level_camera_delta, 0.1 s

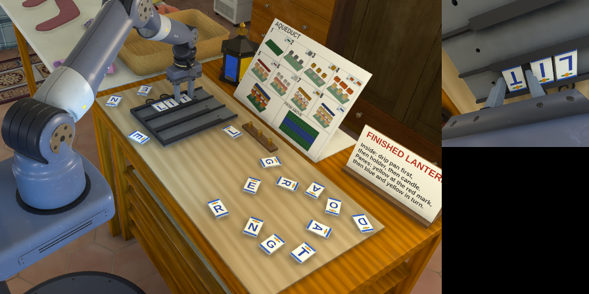R -73 845 1280, 0 100 -1, -79 -1 -61, 41. Base. Camera 878, 4 64 77, 100 -6 0

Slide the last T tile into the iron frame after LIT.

R500494500 B500500500
